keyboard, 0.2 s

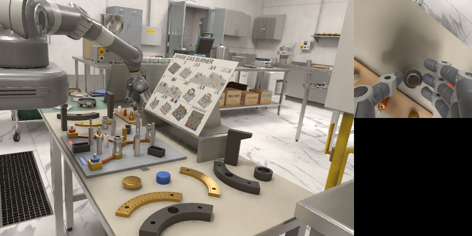R -171 350 1431, 15 97 21, 92 -6 -39, 36, tips 0 -31 176, 30 28 178, 0 28 178, -30 28 178. Base. Camera 405, 2 27 96, 100 -8 0

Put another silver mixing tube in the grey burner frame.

> s1 x19 thumb 0 9 -2 index 0 -5 0 middle 0 -5 0 ring 0 -5 0
